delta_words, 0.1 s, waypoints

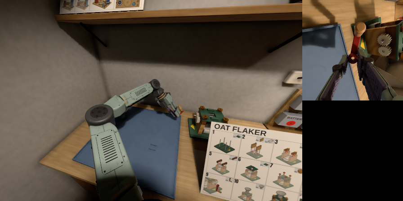R 168 458 523, 63 74 -24, 63 -67 -40, 21. Base. Camera 549, 0 56 83, 100 0 0

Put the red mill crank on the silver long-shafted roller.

R right 8 up 3 near 2 tipnear 10 ccw 10 close 7 B500500500
